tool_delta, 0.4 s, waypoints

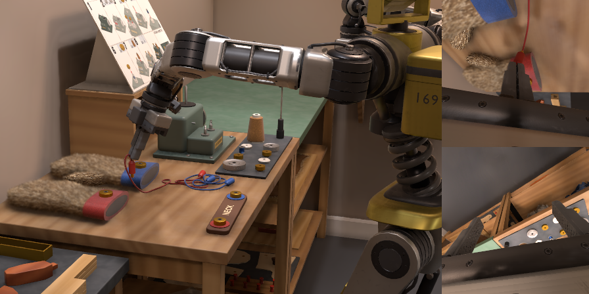R 360 410 1983, 0 100 0, -57 0 -82, 110. L -198 536 1692, -36 93 -7, 62 18 -76, 1. Base. Camera 1453, 1 29 96, 100 -2 0

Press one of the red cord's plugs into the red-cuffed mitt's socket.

R500500500 L431531526501460530499
